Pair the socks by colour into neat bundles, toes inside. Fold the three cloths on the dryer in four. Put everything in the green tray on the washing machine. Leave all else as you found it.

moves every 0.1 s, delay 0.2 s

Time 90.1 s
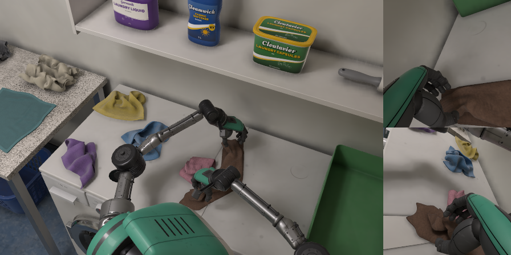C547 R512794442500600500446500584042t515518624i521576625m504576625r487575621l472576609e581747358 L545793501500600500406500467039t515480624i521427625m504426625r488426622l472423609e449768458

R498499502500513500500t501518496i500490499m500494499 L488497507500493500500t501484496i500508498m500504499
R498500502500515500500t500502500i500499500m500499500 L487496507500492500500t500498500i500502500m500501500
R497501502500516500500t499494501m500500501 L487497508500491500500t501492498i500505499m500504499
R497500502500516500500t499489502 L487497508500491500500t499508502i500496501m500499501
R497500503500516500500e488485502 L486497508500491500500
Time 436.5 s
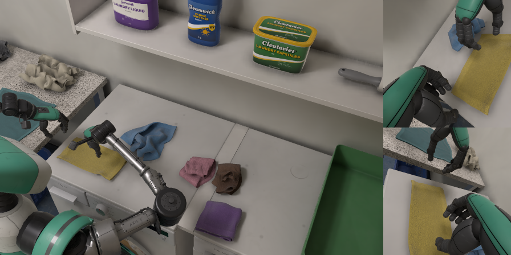C547 R412785485497600503442496581041t515519624i521575625m504576625r488576622l473577609e486758406 L374782504503600502415503448038t515480624i521427625m504427625r487426622l473424609e272754469

R493510507500485500500 L496497503
R492512507500485500500e492506510 L496497504
R492515507500484500500e492506510 L496497504
R493517506500485500500 L496498504
R494517505500486500500 L497498503
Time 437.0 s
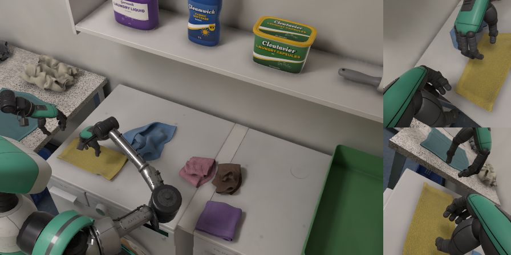C547 R408790488497600502422497563041t515519624i521575625m504576625r488576622l473577609e482761411 L372780506503600501415503447038t515480624i521427625m504427625r487426622l473424609e271754468

R496513505500489500500 L498498503
R497510503500492500500 L498498502
R498506502500495500500
hold
hold
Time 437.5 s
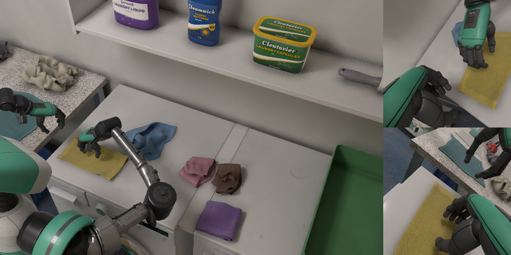C547 R405798491497600501410497543041t515519624i521575625m504576625r488576622l473577609e478765416 L371779508503600501415503448038t515480624i521427625m504427625r487426622l473424609e271754467

hold
R500503500
R501507500501501500500
R501510500
R501510500
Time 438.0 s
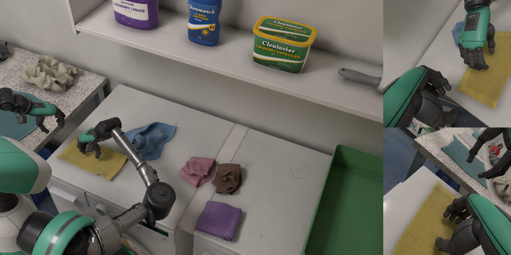C547 R405800491497600501410496543041t515519624i521575625m504576625r488576622l473577609e478766416 L371779508503600501415503448038t515480624i521427625m504427625r487426622l473424609e271754467

hold
hold
hold
R500500499t500499500
R500503500
R500506500
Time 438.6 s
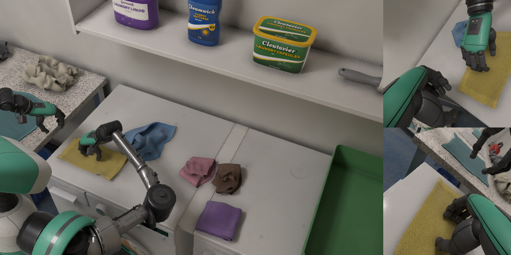C547 R405802491497600502410496543041t515519624i521575625m504576625r488576622l473577609e478767415 L371779508503600501415503448038t515480624i521427625m504427625r487426622l473424609e271754467

R500507500
R500507499
hold
R500505500m500500501
Rt500499501i500501501
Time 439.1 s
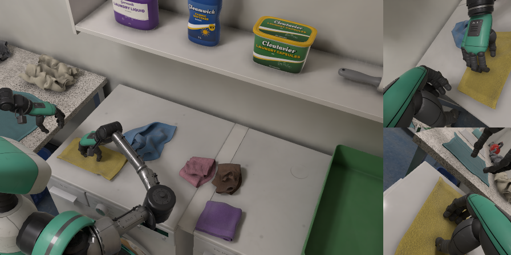C547 R405803491497600502410496543041t515519624i521575625m504575625r488576622l473577609e478768415 L371779507503600502415503448038t515480624i521427625m504427625r487426622l473424609e271754467

hold
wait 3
Rt500505500i500493500m500494500r500495500l500495500
R500505500
Ri500492500m500494500r500495500l500495500
R500504500t500506500i500492500m500494500r500494500l500495500
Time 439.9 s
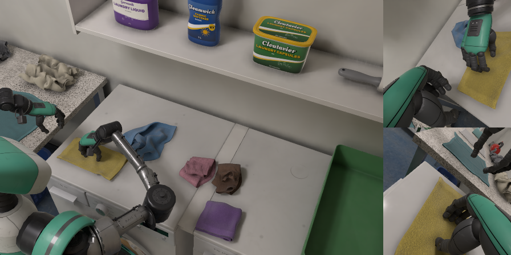C547 R405803491497600502410496543038t515519625i521571626m504572626r488573622l473575609e478768415 L371779507503600502415503448038t515480624i521427625m504427625r487426622l473424609e271754467

Ri500492500m500494500r500494500l500495500
Rt500506500i500492499m500494500r500494500l500495500
Rt500507500i500491499m500494500r500494500l500495500
R501505499t500507499i500492499m500494499r500494500l500495500
Rt500508500i500493500m500494500r500494500l500495500
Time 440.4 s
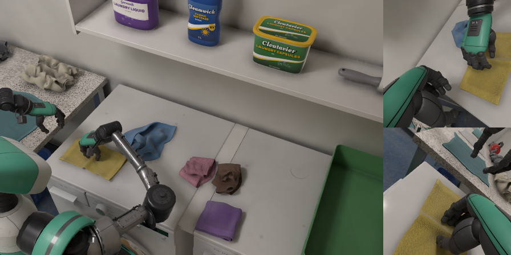C547 R405803491497600502410496543023t515523625i521561626m504563626r488564622l473567609e478768416 L371779507503600502415503448038t515480624i521427625m504427625r487426622l473424609e271754467

Rt500507500i500493500m500495500r500494500l500495500
Rt501507500i500493499m500495500r500494500l500495500
R500505500t501502499i500492498m500494500r500494500l500495500
Rm500494500r500494499l500495500
Rm500494499r500494499l500495500
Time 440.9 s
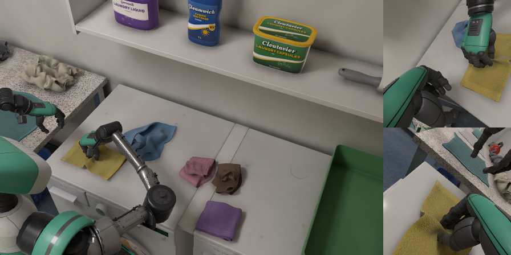C547 R405803491497600502410496543011t514528626i521553626m504555626r488555622l473559609e478768415 L371779507503600502415503448038t515480624i521427625m504427625r487426622l473424609e271754467

Rt501506499i500498499r500495500l500495500
Rt502520495i499492497m500496497l500494500
Rt504535488i498484493m501492496r500498500
R501504500t506544480i497479489m501489494
hold
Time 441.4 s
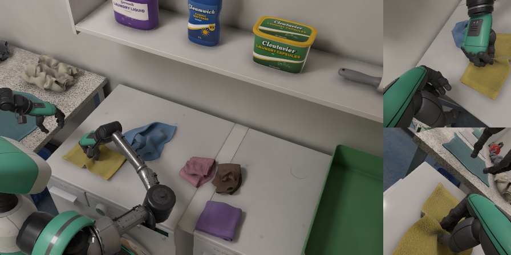C547 R405803491497600502410496543006t514528625i521548625m504551625r488548622l472550609e478768415 L371779507503600502415503448038t515480624i521427625m504427625r487426622l473424609e271754467

R500505500t506541480m502488494
Rt506541480
Ri497478488m501488494
hold
R500504499
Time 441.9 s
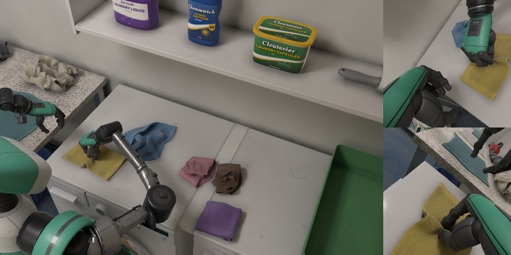C547 R405803492497600502410496543002t515532625i521548625m508550625r487547622l473549609e478768415 L371779507503600502415503448038t515480624i521427625m504427625r487426622l473424609e271754467

Rt505541480
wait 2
R500502500
R500499500
R500494499
R500489499
R500483499500500501500
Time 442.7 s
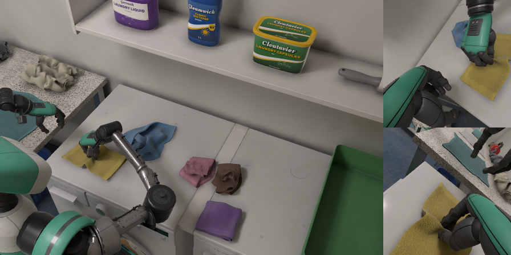C547 R405803491497600502410496543002t515532625i522549625m506550626r487547622l473549609e478768415 L371779508503600501415503448038t515480624i521427625m504427625r487426622l473424609e271754467

R500481499m499487493
R500482498
R500485499
R500488499
R501491500
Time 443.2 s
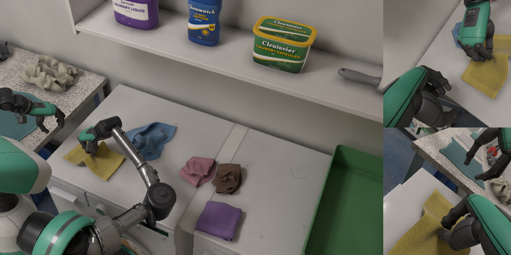C547 R405795491496600502410495543002t515533624i522549625m507551626r487547622l473549609e478765416 L371779508503600502415503448038t515480624i521427625m504427625r487426622l473424609e271754467

L500500500
R500498500
hold
hold
R500494499
R500488499
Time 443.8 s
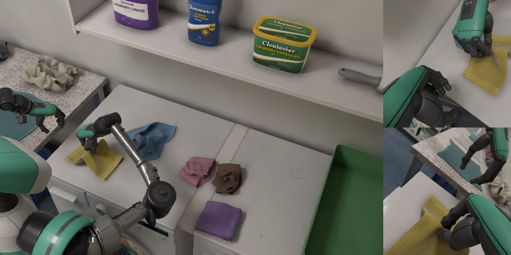C547 R405792491496600502410495543002t515533624i522549625m507551626r487547622l473549609e478764416 L371779508503600501415503448038t515480624i521427625m504427625r487426622l473424609e271754467

R500479499500499500500
R501474498e499485504
R501470497
R503471496499500499500
R506472494
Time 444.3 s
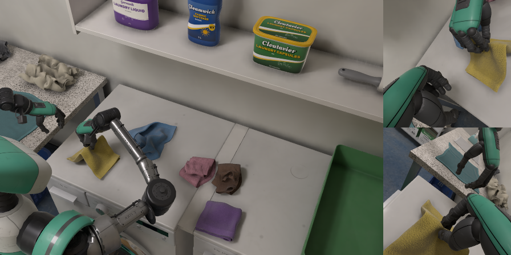C547 R405785490496600502409495542002t515533624i522549625m507551626r488547622l473549609e478760417 L371779508503600501415503448038t515480624i521427625m504427625r487426622l473424609e271754467

R510474491
R518477486
R525481482
R528486481
R528492481e516498477
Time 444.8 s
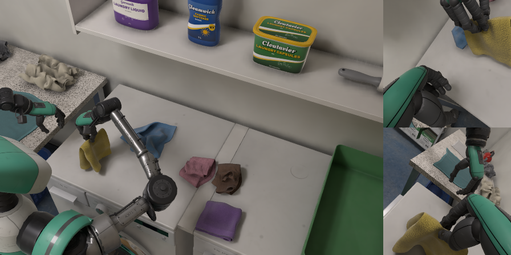C547 R411770486497600501409496542002t515533625i522549625m507550626r488547622l473549609e481754413 L371779508503600501415503448038t515480624i521427625m504427625r487426622l473424609e271754467

R528496482
R528498482
R528499482500500500500
R529500481
R530499482
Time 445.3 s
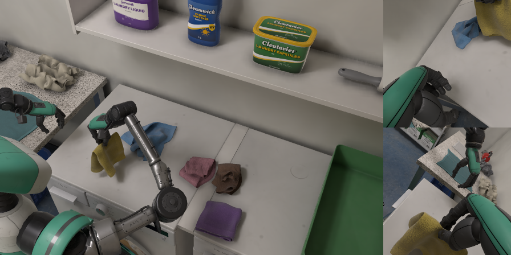C547 R424767478496600501410496543002t515533625i522549625m507551626r488547622l473549609e487754404 L371779508503600501415503448038t515480624i521427625m504427625r487426622l473424609e271754467

R530499482
R529499482e509499475
R529500481e508498474
R529500481
R529500482
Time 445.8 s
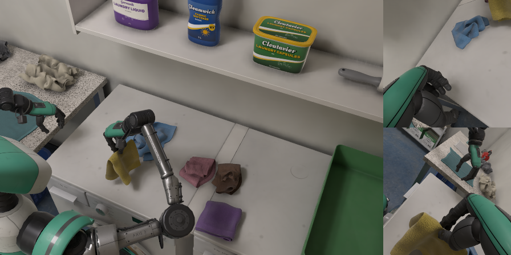C547 R440767468496600502410496543002t515533625i522549625m507551626r488547622l473549609e494756389 L371779508503600501415503448038t515480624i521427625m504427625r487426622l473424609e271754467

R529501483
R529502483
R526503484
R523503486
R517502489
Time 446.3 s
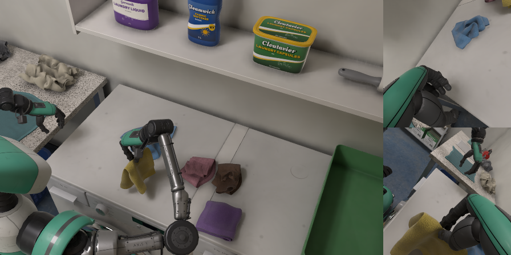C547 R455768459496600502410496542002t515533625i522549625m507551626r488547622l473549609e496756377 L371779508503600501415503448038t515480624i521427625m504427625r487426622l473424609e271754467

R512501493
R506501496
hold
hold
hold
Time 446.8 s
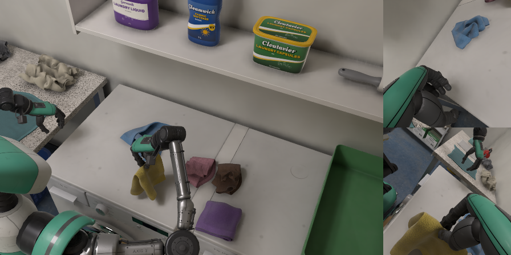C547 R462769455496600501410496542002t515533625i522549625m507551626r488547622l473549609e497756372 L371779508503600501415503448038t515480624i521427625m504427625r487426622l473424609e271754467

hold
hold
hold
hold
hold
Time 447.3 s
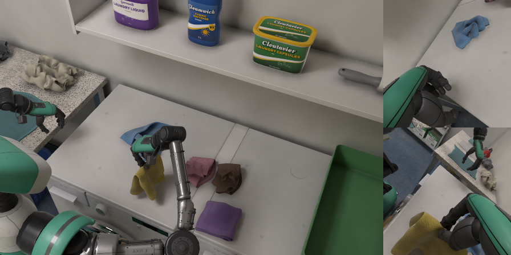C547 R462769455496600501410496542002t515533625i522549625m507551626r488547622l473549609e497756372 L371779508503600501415503448038t515480624i521427625m504427625r487426622l473424609e271754467

hold
hold
R500500499501500502500
R501500499502500504500
R503500499503500506500
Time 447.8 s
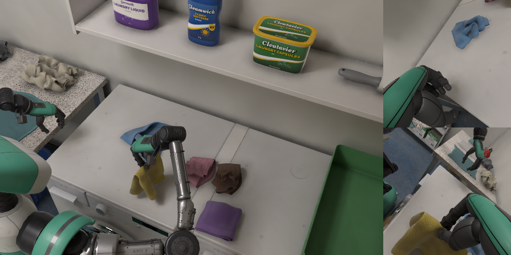C547 R462769455496600502410495542002t515533624i522549625m507551626r488547622l473549609e497757372 L371779508503600501415503448038t515480624i521427625m504427625r487426622l473424609e271754467

R504500498504500508500
R504501498505500510500
R505501498506500512500
R505501498507500513500
R505502497506500513500
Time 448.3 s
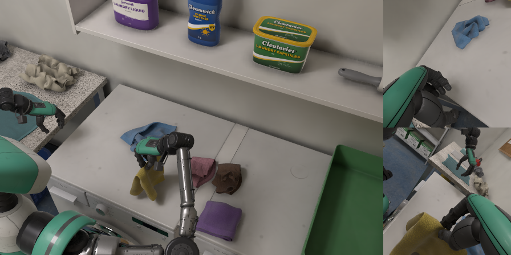C547 R463769454483598508411481542002t515533624i522549625m507551626r488547622l473549609e497758368 L371779508503600501415503448038t515480624i521427625m504427625r487426622l473424609e271754467

R505502497506500513500
R505502498506500513500
R504502498506500512500e499498487
R503502498505500510500 Le498498499
R503501498504500507500
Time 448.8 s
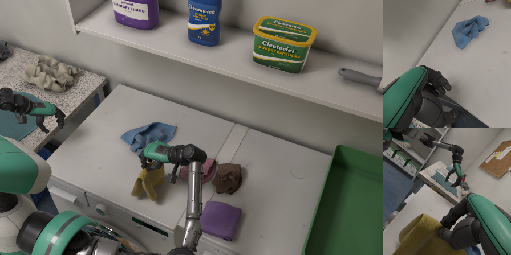C547 R464770454459589519419455538001t515534624i522550626m507552627r488547622l473549609e496759359 L371779508503600501415503448038t515480624i521427625m504427625r487426622l473424609e271754467

R502500499503500505500
R501500499501500503500
R500500500
hold
hold
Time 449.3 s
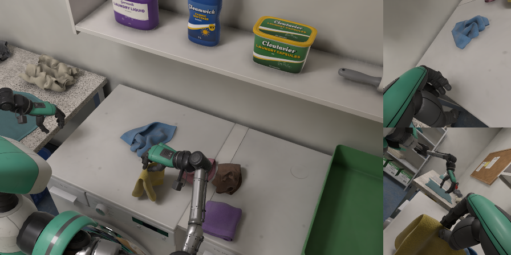C547 R465770453452585523423447536001t515534624i522550626m507552627r488547622l473549609e496759357 L371779508503600502415503448038t515480624i521427625m504427625r487426622l473424609e271753467

hold
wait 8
R501501499
R502504498500500499500
R504507497
R506508496499500498500
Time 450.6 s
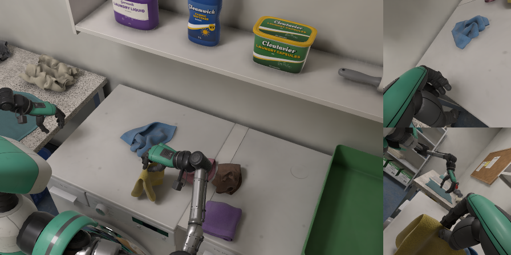C547 R465771453452585522423447536001t515534624i522550626m507552627r488547622l473549609e496759357 L371779508503600502415503448038t515480624i521427625m504427625r487426622l473424609e271753467

R510508495499500498500
R512507494499500498500
R513506493499500498500
R514505492499500498500
R514505492499500498500
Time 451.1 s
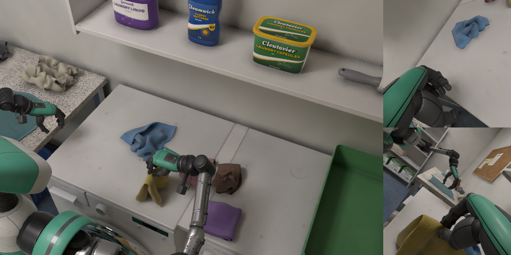C547 R470775451455587521421450537001t515534624i522550626m507552627r488547622l473549609e495759355 L371779508503600502415503448038t515480624i521427625m504427625r487426622l473424609e271753467

R514505493499500498500
R514506493499500497500
R514507493498500497500
R512506494498500497500
R510505495
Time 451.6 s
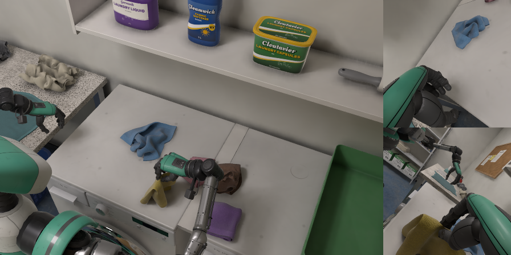C547 R477778447459589520420454538001t515534624i522550626m507552627r488547622l473549609e495758353 L371779508503600502415503448038t515480624i521427625m504427625r487426622l473424609e271753467

R508504496499500498500
R505504497
R502502498
hold
hold
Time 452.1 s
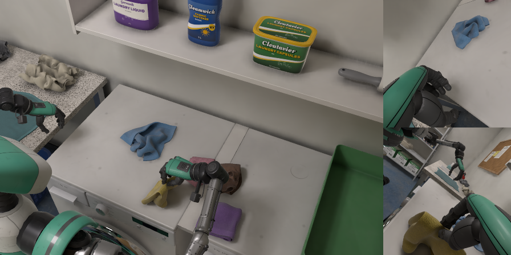C547 R481780445462591518418458539001t515534624i522550626m507552627r488547622l473549609e495758353 L371779508503600502415503448038t515480624i521427625m504427625r487426622l473424609e271753467

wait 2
R501495500499500498500
R502491499499500496500
R504486498497500494500
R505483497496500492500
R506481497495500489500
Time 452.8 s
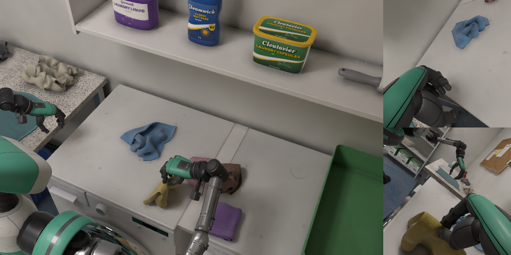C547 R482778445465592517417461539001t515534624i522550626m507552627r488547622l473549609e495758353 L371779508503600502415503448038t515480624i521427625m504427625r487426622l473424609e271753467

R506484497494500488500
R506488497493500487500
R507491497493500486500
R507493496493500486500
R506494496493500486500
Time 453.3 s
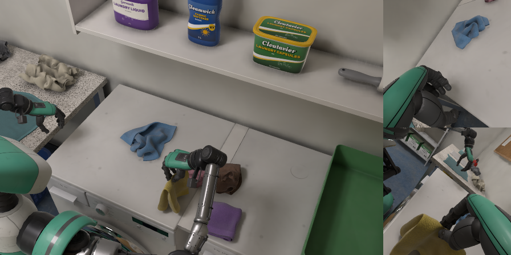C547 R486771443484598507411482542001t515534624i522549625m507551626r488547622l473549609e496757357 L371779508503600502415503448038t515480624i521427625m504427625r487426622l473424609e271753467

R505495496493500485500
R505496497493500485500
R505498497493500486500
R505499498494500488500
R504499498495499490500
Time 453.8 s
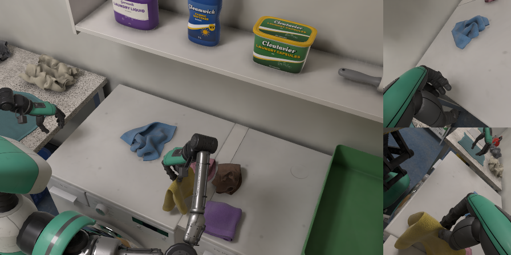C547 R491769441511599494410513542001t515534624i522549625m507551626r488547622l473549609e497755364 L371779508503600502415503448038t515480624i521427625m504427625r487426622l473424609e271753467

R502499498497499493500
R501499499498500496500
hold
R500500500
hold
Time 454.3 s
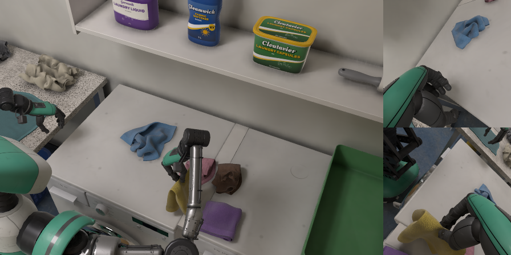C547 R492768440522597490412524541001t515534624i522549625m507551626r488547622l473549609e497755366 L371779508503600502415503448038t515480624i521427625m504427625r487426622l473424609e271753467

hold
hold
hold
hold
hold
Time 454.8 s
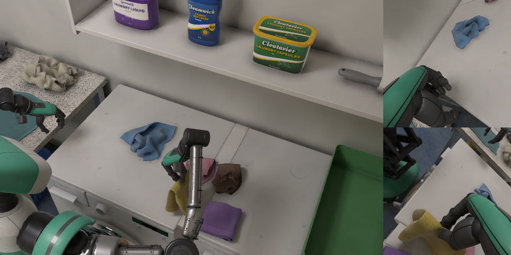C547 R492769440522597489412524541001t515534624i522549625m507551626r488547622l473549609e497755366 L371779508503600502415503448038t515480624i521427625m504427625r487426622l473424609e271753467

hold
hold
hold
hold
hold
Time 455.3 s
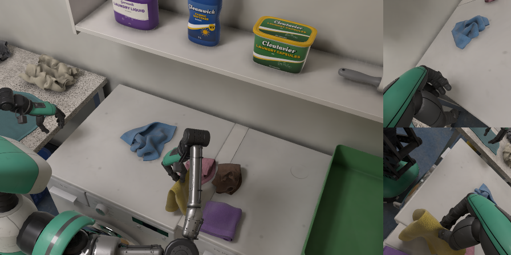C547 R492769440522597489412524541001t515534624i522549625m507551626r488547622l473549609e497755366 L371779508503600502415503448038t515480624i521427625m504427625r487426622l473424609e271753467

hold
hold
hold
hold
hold
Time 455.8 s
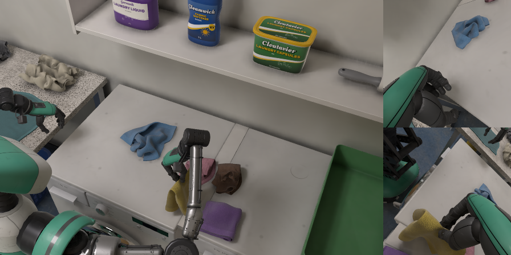C547 R492769440522597490412524541001t515534624i522549625m507551626r488547622l473549609e497755366 L371779508503600502415503448038t515480624i521427625m504427625r487426622l473424609e271753467

hold
hold
hold
hold
hold
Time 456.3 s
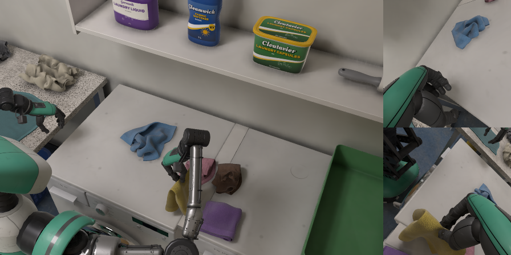C547 R492769440522597490412524541001t515534624i522549625m507551626r488547622l473549609e497755366 L371779508503600502415503448038t515480624i521427625m504427625r487426622l473424609e271753467

hold
hold
hold
hold
hold
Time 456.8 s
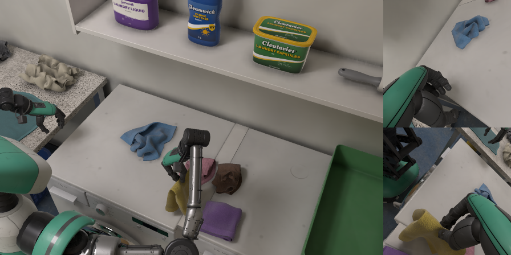C547 R492769440522597490412524541001t515534624i522549625m507551626r488547622l473549609e497755366 L371779508503600502415503448038t515480624i521427625m504427625r487426622l473424609e271753467

hold
hold
hold
hold
hold
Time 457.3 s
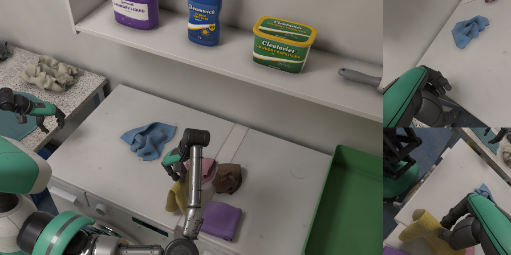C547 R492769440522597490412524541001t515534624i522549625m507551626r488547622l473549609e497755366 L371779508503600502415503448038t515480624i521427625m504427625r487426622l473424609e271753467

hold
hold
hold
hold
hold
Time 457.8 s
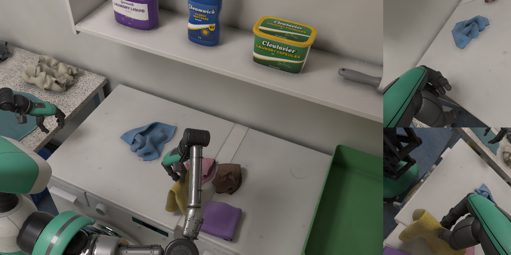C547 R492769440522597490412524541001t515534624i522549625m507551626r488547622l473549609e497755366 L371779508503600502415503448038t515480624i521427625m504427625r487426622l473424609e271753467

hold
hold
hold
R499503500
R499507499
R498511499
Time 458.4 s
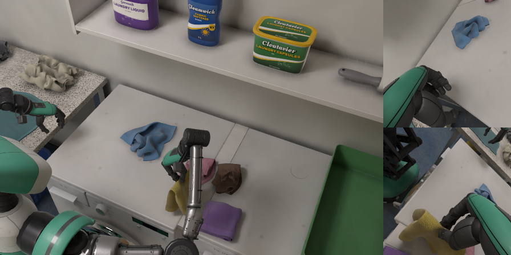C547 R492769440522597490412524541001t515534624i522549625m507551626r488547622l473549609e497755366 L371779508503600502415503448038t515480624i521427625m504427625r487426622l473424609e271753467

R497512500
R492511502e500499496
R488509505
R483506507
R480504509
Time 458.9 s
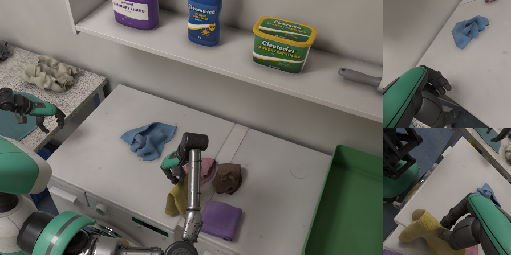C547 R490774440522597489412524541001t515534624i522549625m507551626r488547622l473549609e497755364 L371779508503600502415503448038t515480624i521427625m504427625r487426622l473424609e271753467

R480505509
R481507508
R483509507
R484509507
R485509507
